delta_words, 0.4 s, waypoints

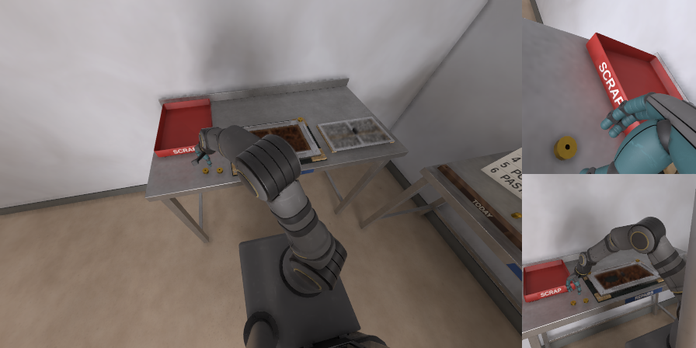R -231 561 471, 1 100 0, -68 1 73, 47, tips 13 10 104, 20 69 105, 6 69 105. Base. Head -12 54. Camera 629, 0 81 58, 100 0 0

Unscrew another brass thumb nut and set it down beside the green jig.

R right 5 up 6 away 2 cw 16 open 1t500501500i500500500m500500500 B500500500 E500500
